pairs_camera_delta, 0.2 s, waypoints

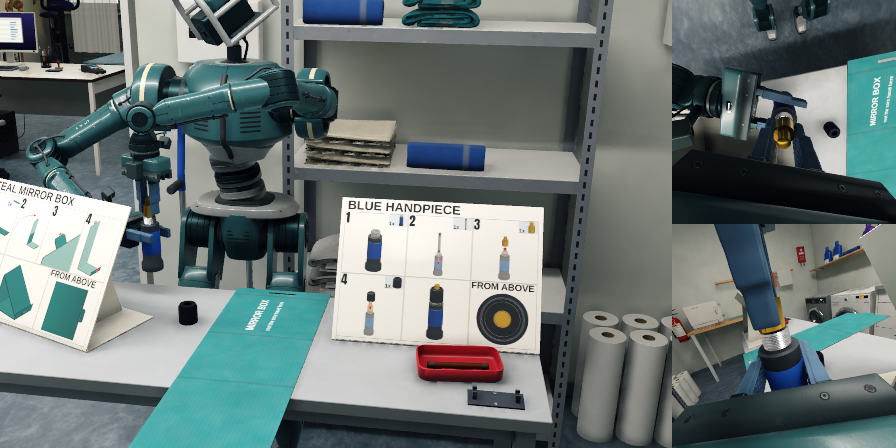R -407 26 1771, 83 18 -52, -55 26 -79, 42. L -423 -37 1763, -1 94 33, 84 18 -51, 25. Base. Camera 745, 1 -95 -32

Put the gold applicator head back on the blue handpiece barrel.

R: position x=+0 y=-1 z=+0 grip=-10 | L: position x=+0 y=+4 z=+1 rotation rx=+0.0 ry=+0.0 rz=+0.1 grip=-25
